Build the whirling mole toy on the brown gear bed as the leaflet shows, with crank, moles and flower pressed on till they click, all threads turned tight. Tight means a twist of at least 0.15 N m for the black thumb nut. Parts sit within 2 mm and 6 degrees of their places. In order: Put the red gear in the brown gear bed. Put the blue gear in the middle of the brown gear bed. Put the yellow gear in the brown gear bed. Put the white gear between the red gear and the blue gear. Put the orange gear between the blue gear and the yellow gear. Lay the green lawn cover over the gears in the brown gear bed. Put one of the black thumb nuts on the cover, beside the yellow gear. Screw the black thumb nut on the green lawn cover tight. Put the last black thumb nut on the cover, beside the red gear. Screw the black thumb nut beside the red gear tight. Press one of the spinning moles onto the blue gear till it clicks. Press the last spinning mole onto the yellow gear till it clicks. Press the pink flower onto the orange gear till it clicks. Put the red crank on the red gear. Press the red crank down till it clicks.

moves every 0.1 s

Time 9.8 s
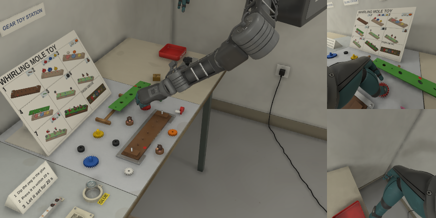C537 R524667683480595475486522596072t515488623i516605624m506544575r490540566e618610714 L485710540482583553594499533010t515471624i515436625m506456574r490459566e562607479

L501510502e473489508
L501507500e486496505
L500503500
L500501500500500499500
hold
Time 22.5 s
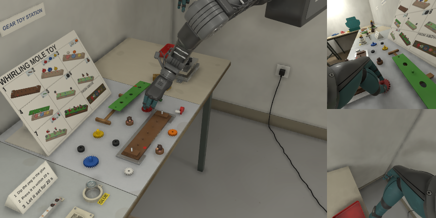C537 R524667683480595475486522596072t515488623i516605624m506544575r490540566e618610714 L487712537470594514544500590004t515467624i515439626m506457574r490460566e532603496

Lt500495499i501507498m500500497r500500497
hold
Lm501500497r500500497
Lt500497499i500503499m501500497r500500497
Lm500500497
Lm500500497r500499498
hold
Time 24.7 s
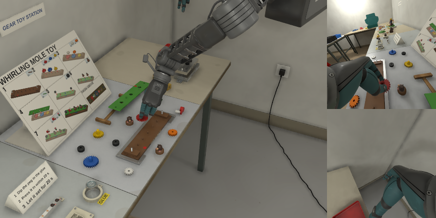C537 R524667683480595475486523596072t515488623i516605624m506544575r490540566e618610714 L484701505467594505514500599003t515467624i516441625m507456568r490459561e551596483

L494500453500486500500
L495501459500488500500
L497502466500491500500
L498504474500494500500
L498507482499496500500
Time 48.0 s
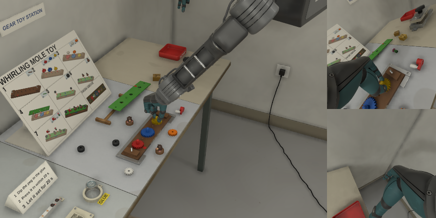C537 R524667683480595475486522596072t515488623i516605624m506544575r490540566e618610714 L497710514500600500563500422005t515468624i516440625m507456567r489459560e561590479

L499496503500501500500t500502500
L499493505
L499495505
L499498502
hold
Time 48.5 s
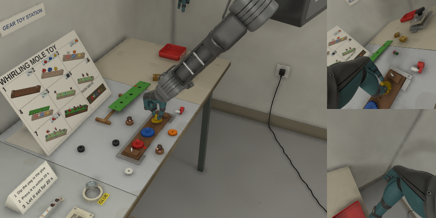C537 R524667683480595475486522596072t515488623i516605624m506544575r490540566e618610714 L496708516500600500562500422007t515470624i516439625m507456567r489459560e561589480

hold
hold
hold
Lt500506501i499491502m500500501
Lt499520503i498476503m500500502r500500501
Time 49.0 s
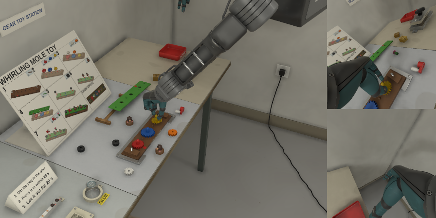C537 R524667683480595475486522596072t515488623i516605624m506544575r490540566e618610714 L496708516500600500562500422013t515473625i516434627m507456567r489459560e561589480

Lt500534501i499463500m500502504r500501504
Lt500535498i500466496m500502504r500501505
Lt501524496m500500505r501501505
Lt500512497
hold
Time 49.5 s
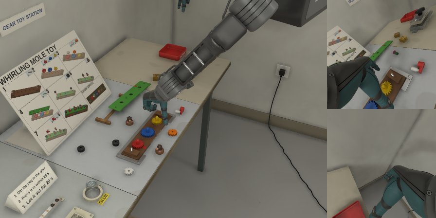C537 R524667683480595475486522596072t515488623i516605624m506544575r490540566e618610714 L496708516500600500562500422071t515512623i515395624m507457574r490460566e561589480

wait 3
Lt500499501i500502501
Lt500488502i500517500
Li500517499
Lt500486501i500513496
Lt500492500i501513483
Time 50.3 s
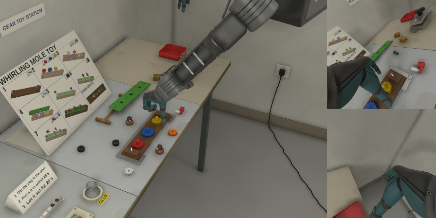C537 R524667683480595475486522596072t515488623i516605624m506544575r490540566e618610714 L496708516500600500562500422048t515498627i515413622m507457574r490460566e561589480

Li501511485
Lt500499497i501509488
Lt500495493i501509497
Lt501489485i502512500
Lt501489484i501505500
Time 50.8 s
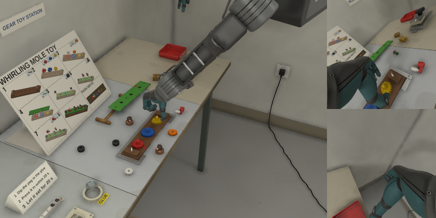C537 R524667683480595475486522596072t515488623i516605624m506544575r490540566e618610714 L496708516500600500562500422028t516487615i517432608m507457574r490460566e561589480

Lt501491488i501505500
Lt501491495
Lt501490498i500503500
Lt500497499i500501499
Lt500499499i500503499m500500498r500499498
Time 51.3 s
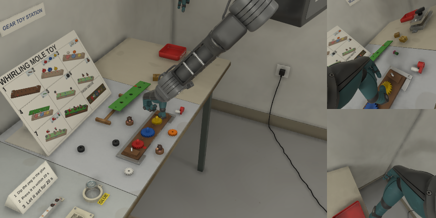C537 R524667683480595475486522596072t515488623i516605624m506544575r490540566e618610714 L496708516500600500562500422015t517476606i518436607m507457574r490460566e561589480

Lt500498500i499500500m500500501r499500500
Li500500501
Lt501496500r500500501
Lt500499500i500501500
Lt500497499i500503498m500500498r500499498
Lt500498500i500500499m499500500r500500501
L500496499i500499500r500500501
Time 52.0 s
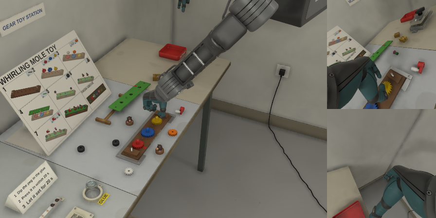C537 R524667683480595475486522596072t515488623i516605624m506544575r490540566e618610714 L496707516500600500562500422009t517471606i518437607m506457574r490460565e561589480

L499490498
L498488492500499500500
L495491484500498500500t500501500i500498500
L491496474499494500500t499511501i498488500
L487499465498490501500t498512501
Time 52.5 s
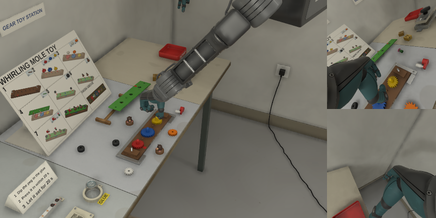C537 R524667683480595475486522596072t515488623i516605624m506544575r490540566e618610714 L494703508500600499567499426018t517477607i517429608m506457574r490459566e562586480

L485501457497486502500
L484502452497483502500
L483503449497481501500t500501499e504508498
L482502449496481502500
L482502449496481502500
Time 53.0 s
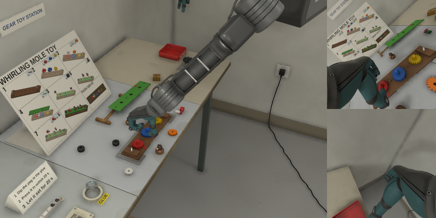C537 R524667683480595475486523596072t515488623i516605624m506544575r490540566e618610714 L485704482498600493587498451027t516483606i516424608m506457574r490459566e564589479

L483502449496481502500
L483502452497482502500
L484502455497483501500
L486502462497486501500
L489503469497489501500
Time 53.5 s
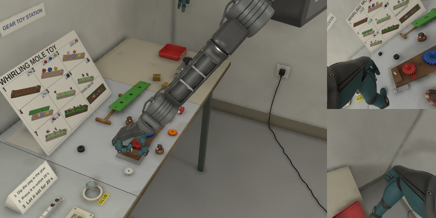C537 R524667683480595475486522596072t515488623i516605624m506544575r490540566e618610714 L477705458499599487598499478027t516483606i516424608m506457574r490459566e559593480

L492506477498493501500
L495509484499496501500
L497512491
L499513496499499500500
L499510500
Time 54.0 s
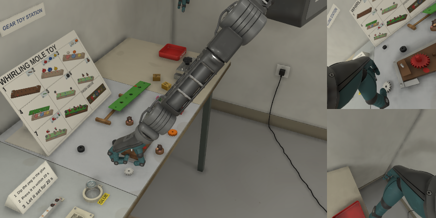C537 R524667683480595475486522596072t515488623i516605624m506544575r490540566e618610714 L475711452499599486599499484027t516483606i516424608m506457574r490459566e555599481

hold
L500501500
hold
hold
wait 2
Le494496502
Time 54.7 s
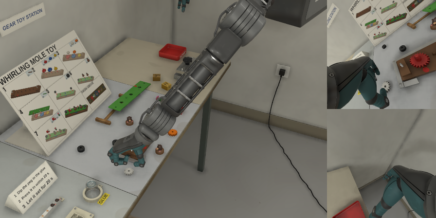C537 R524667683480595475486522596072t515488623i516605624m506544575r490540566e618610714 L475711452499599485599499484027t516483606i516424608m506457574r490459566e555600481

L501501500
Le492495503
hold
Re500501500 Le492495504
hold
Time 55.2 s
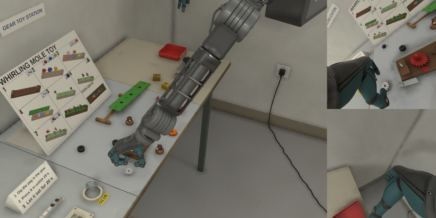C537 R524667683480595475486522596072t515488623i516605624m506544575r490540566e618610714 L475711452498599485599499484027t516483606i516424608m506457574r490459566e552598483

Re500502500 Le491495504
L501500500
Le489496506
L500501500
L500501501e489497506
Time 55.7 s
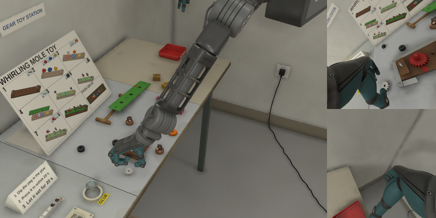C537 R524667683480595475486522596072t515488623i516605624m506544575r490540566e618610714 L475711452498599485599499484027t516483606i516424608m506457574r490459566e547596485

Le489496506
L501501500500500499500
Le492498505
Le491499505
L501501500e491499505
